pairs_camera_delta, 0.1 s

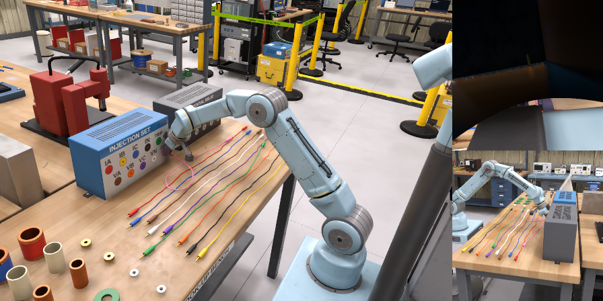R -226 7 1294, -49 60 64, 51 -40 76, 11. Camera 1596, 6 -87 -50

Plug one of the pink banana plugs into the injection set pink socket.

position x=+1 y=+0 z=-1 grip=+10
